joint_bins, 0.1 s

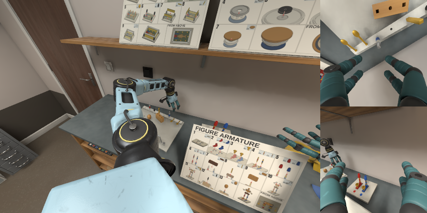R joints 68 -2 -53 42 -55 45 -167, 642 164 337, 21 98 -8, 98 -21 0, 112, tips 19 -66 131, 19 66 131, -19 66 131, -19 -66 131. L joints 93 100 -106 76 -82 62 72, 372 668 140, 26 4 -96, -13 99 0, 46, tips 19 31 131, 19 -31 131, -19 -31 131, -19 32 131. Torso joints 802. Base. Head 72 38. Camera 79 86 655, 24 75 -62, 95 -30 0

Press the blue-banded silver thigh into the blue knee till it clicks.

128 128 128 128 128 128 128 255 128 128 128 128 128 128 128 128 128 128 128 128 129 128 125 127 128 126 128 104 128 128 128 128 128 128 128 128 128 128 128 128 128 128 128 128 128 128
